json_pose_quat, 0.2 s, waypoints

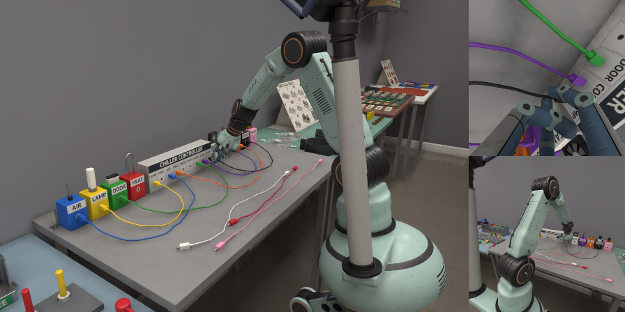R 545 -115 858, 48 0 -88, 88 0 48, 18, tips 0 28 102, 10 5 147, -10 6 147. Base. Camera -253 933 1354, 53 -77 -34, -82 -57 1
{"arm": {"position": [0.545, -0.115, 0.858], "rotation": [0.174, 0.684, 0.686, 0.176], "gripper": 0.018, "thumb": [0.000, 0.028, 0.102], "index": [0.010, 0.005, 0.147], "middle": [-0.010, 0.006, 0.147]}, "base": [0.000, 0.000, 0.000]}

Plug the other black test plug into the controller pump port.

{"arm": {"position": [0.546, -0.115, 0.858], "rotation": [0.173, 0.683, 0.687, 0.177], "gripper": 0.017, "thumb": [0.000, 0.028, 0.101], "index": [0.009, 0.004, 0.146], "middle": [-0.009, 0.005, 0.146]}}
